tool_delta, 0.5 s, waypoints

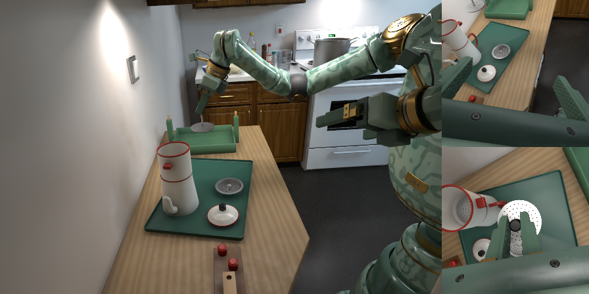R -76 262 787, -44 89 10, 21 0 98, 14. L 237 210 472, -37 50 78, 91 36 21, 110. Base. Camera 1350, -2 45 89, 100 5 0

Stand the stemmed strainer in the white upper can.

R548368524500501500486 L500500500
